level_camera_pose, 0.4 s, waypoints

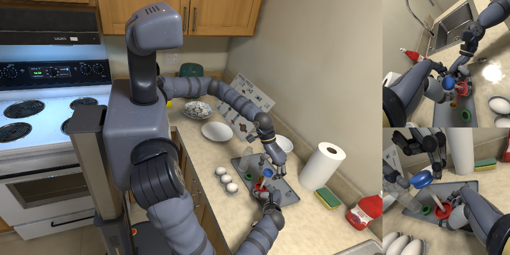R 386 759 565, -29 56 78, 94 0 35, 31, tips 16 15 125, 16 77 125, 6 45 63, -10 43 56, -22 42 51. L 382 641 568, 0 100 0, -67 0 74, 50, tips 15 -14 124, 24 -79 125, 7 -79 125, -10 -40 65, -22 -39 59. Base. Camera 1719, 5 61 79, 100 -9 0
R596690391471556578594500535031t500500500i500500500m500500500r500500500l500500500 L595660392500600500433500574050t500500500i500500500m500500500r500500500l500500500 B500500500

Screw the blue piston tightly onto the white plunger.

R596690391471556578594500535016t499522496i501478495l501499501 L596660392500600500401500512050l500500499
